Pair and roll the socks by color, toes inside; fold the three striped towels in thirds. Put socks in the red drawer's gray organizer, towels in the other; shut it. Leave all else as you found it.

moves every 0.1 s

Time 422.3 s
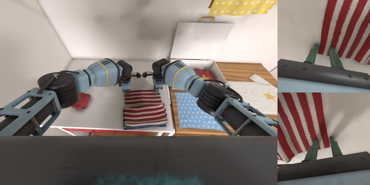C555 R530653359500600496493504600034e567578297 L480652356500600496507496400034e435569302 E500555

L500502500
hold
R500502500500500500496 L500502500500501500496
R501502498 L500502498
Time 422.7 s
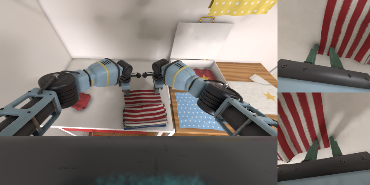C555 R529653359500600497493503600033e567578297 L480652355500600496507496400033e435569302 E500555

R501502496 L500502496500500500496
R501502495499500500496 L500502495500500500496
R501502494 L500502495
R501502494500500500496 L500502495500500500496
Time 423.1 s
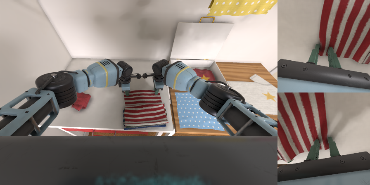C555 R530653357500600496493504600022e569578296 L480652353500600496506496400021e434569302 E500555

R501502495 L500502495
R501502497499500500496 L500502497500500500496
hold
R500502499500501500496 L500503500500500500496
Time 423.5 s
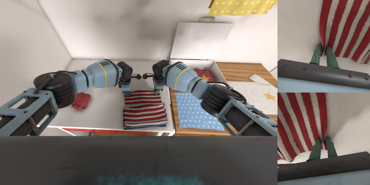C555 R530653356500600496493504600014e571579296 L480652353500600496506496400013e432569302 E500555

hold
R500502500500500500496 L500502500500500500496
hold
R500502500500500500497 L500503500500500500497
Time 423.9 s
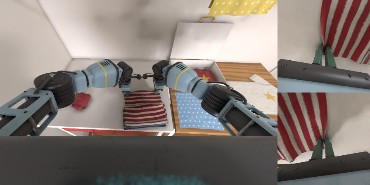C555 R530653356500600496494504600004e571579296 L480652353500600496506496400004e432569302 E500555

hold
R501502500500500500497 L499503500500500500497
hold
hold
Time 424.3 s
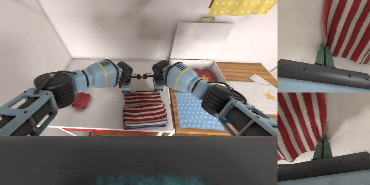C555 R530653356500600497494503600002e571579296 L480652353500600496506496400002e432569302 E500555

R501502500500500500506
R501500500 L499500499
R501494499501500500500e508495501 L500494499501500500506
R502486499502500500500 L500487499502500500500
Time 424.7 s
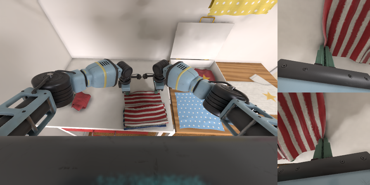C555 R530651356500600498493502600002e572579296 L480651352500600497506497400002e431569302 E500555

R502482499502500500500 L500482499503500500500
R501483497502500500500 L500483497502500500500
R501483493 L500484493
R501484488 L501484489
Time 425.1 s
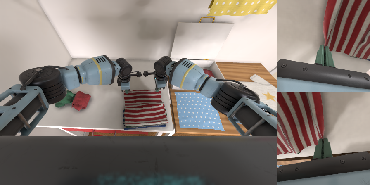C555 R530644354500600500493500600002e579576296 L480643350500600500506500400002e426565303 E500555

R502485486 L502484486
R502484486 L502484485e487488501
R501484487 L501484486
R501485487 L501484487
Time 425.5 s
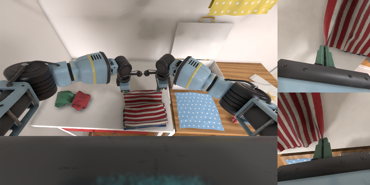C555 R531637348500600500494500600002e586575294 L481636344500600500506500400002e420560303 E500555

R501485487 L501484487
R501484486 L501484486500500500500
R501485485501500500500 L501485485501500500500
R501485485502500500500 L502485485502500500500
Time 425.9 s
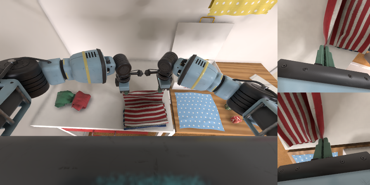C555 R531631343500600501494499600002e591574293 L481630339500600501506501400002e416556303 E500555

R502486485502500500500 L502485485502500500500
R501485486502500500500 L502484485502500500500
R501485486502500500500 L501485485502500500500
R501485485502500500500 L501485485502500500500
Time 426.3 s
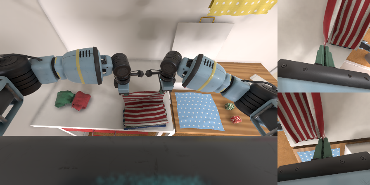C555 R532623336500600505494495600002e596572291 L482622331500600505506505400002e412553302 E500555

R501485485502500500500 L501485485502500500500e494489500
R502488485502500500500e511494497 L502487485502500500500
R502496484504500501500 L502496483504500500500
R501504484506500501500 L502504483506500501500
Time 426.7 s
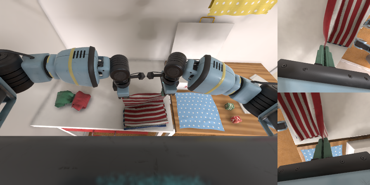C555 R532619330499600509494491599002e601571289 L482618325500600509506509401002e409550302 E500555

R501511484506500500500 L501511484506500501500
R501513486506500500500 L501513485506500500500
R501515486506500501500 L501515486506500500500
R501515486507500501500 L501516486506500501500
